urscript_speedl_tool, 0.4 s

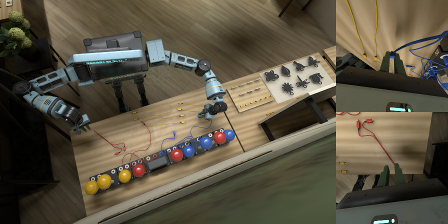R -480 1205 321, 10 98 -16, -85 1 -52, 16. L 308 1330 472, -49 87 2, -6 -1 -100, 13. Base. Camera 2208, 4 94 35, 100 -5 0

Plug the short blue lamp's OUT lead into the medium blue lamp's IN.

speedl(in_tool([0.000, 0.000, 0.000, 0.00, 0.00, 0.00]), a=5) # right
rq_move(218) # right
speedl(in_tool([0.061, -0.001, -0.101, 0.24, 0.73, 0.64]), a=5) # left
rq_move(255) # left
set_base([0.000, 0.000, 0.000])
